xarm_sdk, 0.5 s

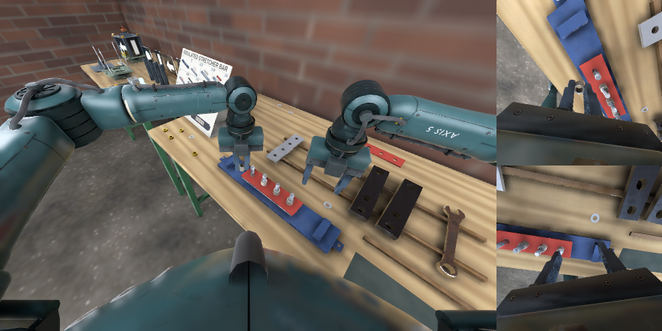R 368 -184 122, 0 0 -100, -38 -93 0, 68. L 454 20 101, 0 0 -100, 5 -100 0, 17. Base. Head 0 46. Camera 110 0 455, 70 0 -72, 0 -100 0
right.set_servo_cartesian([368.4, -184.1, 122.3, -179.8, 0.1, -22.1])
right.set_gripper_position(529)
left.set_servo_cartesian([453.8, 19.8, 100.9, -179.8, 0.2, 3.1])
left.set_gripper_position(135)
base.move(0.0, 0.0, 0.0)
head.move(0.1, 45.9)

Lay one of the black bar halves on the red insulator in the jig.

right.set_servo_cartesian([367.6, -307.5, 107.9, -179.9, 0.1, -34.1])
left.set_servo_cartesian([452.3, -14.8, 105.8, -180.0, 0.0, 3.2])
left.set_gripper_position(4)
base.move(0.0, 0.1, 0.0)
